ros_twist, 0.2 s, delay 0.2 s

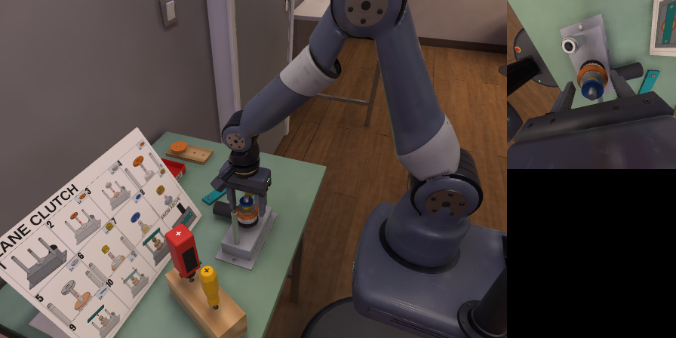R 452 39 909, -1 0 -100, 100 3 -1, 67. Base. Camera 181 584 1533, 32 -70 -64, -92 -40 -3

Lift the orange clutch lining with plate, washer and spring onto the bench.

twist: {linear: {x: -0.001, y: 0.000, z: -0.002}, angular: {x: 0.01, y: -0.02, z: 0.00}}
gripper: {position: 0.067}
cmd_vel: {linear: {x: 0.000, y: 0.000}, angular: {z: 0.00}}
